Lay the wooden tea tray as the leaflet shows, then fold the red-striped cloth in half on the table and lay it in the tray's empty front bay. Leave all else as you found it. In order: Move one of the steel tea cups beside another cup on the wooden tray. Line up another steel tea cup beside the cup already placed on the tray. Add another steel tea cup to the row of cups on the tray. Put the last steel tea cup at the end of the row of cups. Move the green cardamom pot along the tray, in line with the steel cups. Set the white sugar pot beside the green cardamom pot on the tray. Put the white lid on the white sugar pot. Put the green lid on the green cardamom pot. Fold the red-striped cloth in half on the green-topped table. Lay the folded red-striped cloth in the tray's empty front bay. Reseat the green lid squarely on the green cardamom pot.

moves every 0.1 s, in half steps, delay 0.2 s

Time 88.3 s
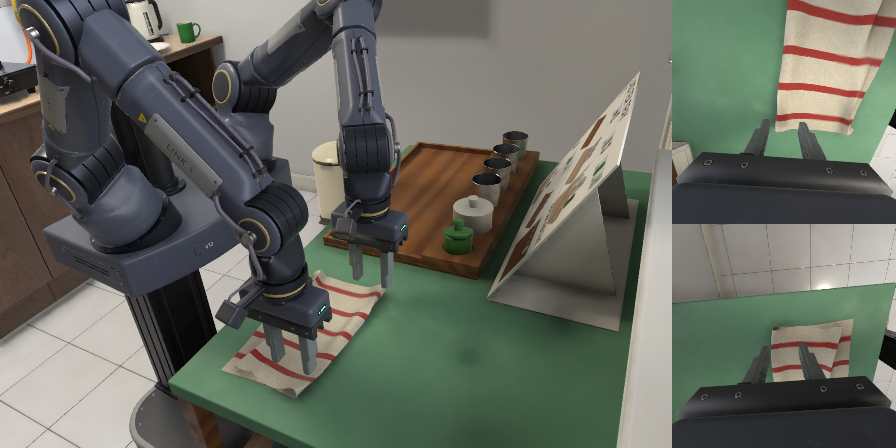C531 R470631381497600501413497550041e423516406 L500631424498600502413497549041e501533491

R507528495 L498528501
R507534495502500499500 L498534501500502500500
R504532499 L497532503e511522494
R501528502 L499526503
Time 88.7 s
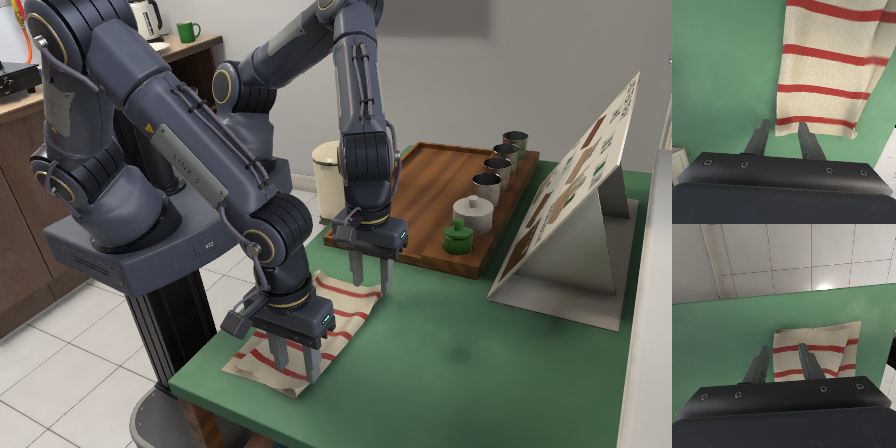C531 R472636380497600502413497550041e426520404 L500636424498600502414497550041e501535489

R501520502499500498492 L499520503498500501492
R501508502 L501508502
R501502502500500500483 L501502502500500500484
R502502499 L502500499
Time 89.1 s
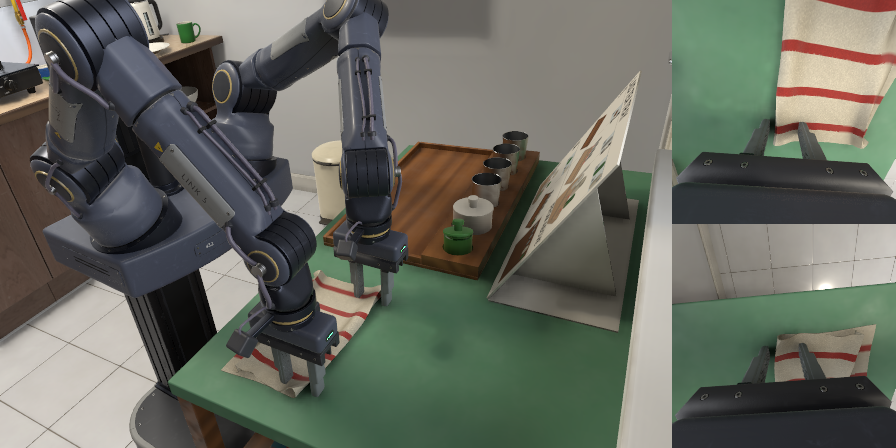C531 R472640380498600502413497550034e428522403 L500640424497600501414497550040e503538489

R506502498499500498490 L502500499499500498485
L502500499
R504502499499500498493 L502500499500500500492
L502500499
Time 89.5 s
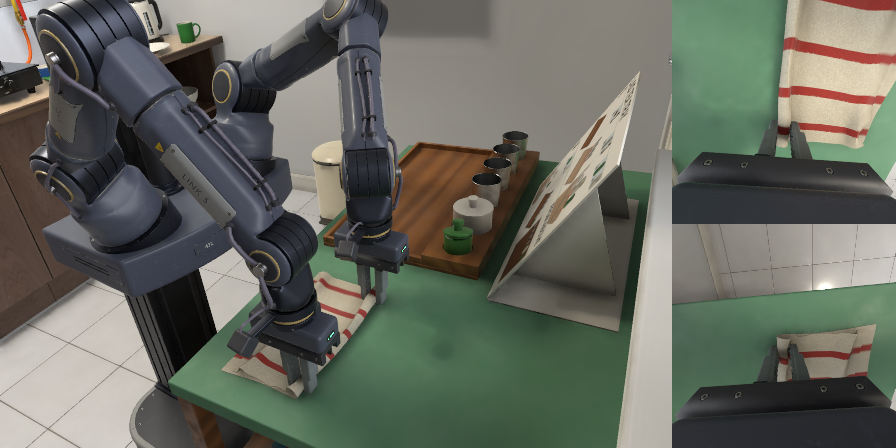C531 R473640380498600502414497550012e428522403 L501640424498600501414498550013e503538489

R503502501500500500494 L503500501500500500494
R503502501500500500494 L503500501500500500494
R502504499500500500495 L502500499500500500494
R502502499499500498495 L502500499499500498494
